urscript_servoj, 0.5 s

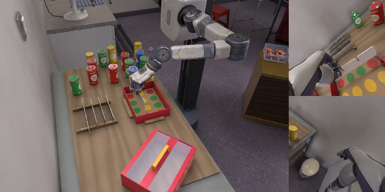R joints 107 68 -75 121 -98 91 -128, 480 -280 1132, 0 0 -100, 100 0 0, 96, tips 15 -12 123, 21 106 124, 4 106 125, -13 107 122, -28 104 102. L joints 62 96 -66 117 69 -48 29, 482 461 952, 8 5 -100, -100 1 -8, 0, tips 15 -41 124, 23 -54 125, 7 -54 125, -10 -43 56, -22 -42 51. Torso joints 648. Camera 736 1254 1649, -26 -71 -66, -94 34 0
servoj([1.8673, 1.1907, -1.3020, 2.1082, -1.7082, 1.5858, -2.2411]) # right
rq_move(0) # right
set_thumb([0.015, -0.012, 0.123]) # right
set_index([0.021, 0.106, 0.124]) # right
set_middle([0.004, 0.106, 0.125]) # right
set_ring([-0.013, 0.107, 0.122]) # right
set_little([-0.028, 0.104, 0.102]) # right
servoj([1.0787, 1.6753, -1.1474, 2.0416, 1.2042, -0.8452, 0.5061]) # left
rq_move(255) # left
set_thumb([0.015, -0.041, 0.124]) # left
set_index([0.023, -0.054, 0.125]) # left
set_middle([0.007, -0.054, 0.125]) # left
set_ring([-0.010, -0.043, 0.056]) # left
set_little([-0.022, -0.042, 0.051]) # left
set_torso([0.648])

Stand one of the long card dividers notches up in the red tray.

servoj([1.8678, 1.2099, -1.2959, 2.1044, -1.7019, 1.5867, -2.2643]) # right
servoj([1.0629, 1.7284, -1.1624, 2.0894, 1.1995, -0.8153, 0.5213]) # left
set_thumb([0.017, -0.062, 0.116]) # left
set_index([0.022, -0.045, 0.121]) # left
set_middle([0.006, -0.044, 0.121]) # left
set_ring([-0.011, -0.043, 0.056]) # left
set_little([-0.021, -0.041, 0.051]) # left
